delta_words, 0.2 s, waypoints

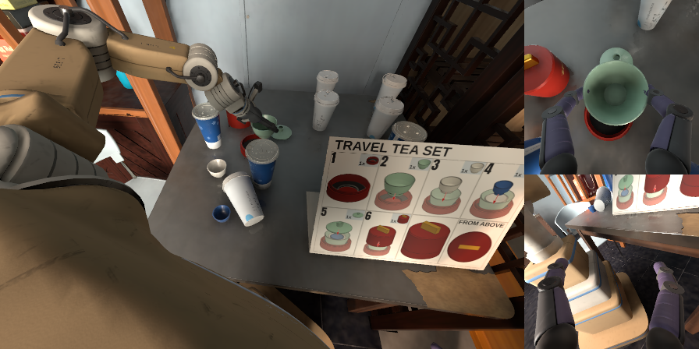R 308 507 -74, -68 27 68, 72 40 56, 126, tips 0 -74 146, 0 74 147. L 1 422 564, 40 76 51, 79 0 -62, 80, tips 0 55 145, 0 -42 147. Base. Camera 1286, 0 78 62, 100 0 0

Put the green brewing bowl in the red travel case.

R right 0 tipaway 0t500500500i500500500 L left 20 down 10 near 10 cw 1 close 16t500485500i500525496 B500500500
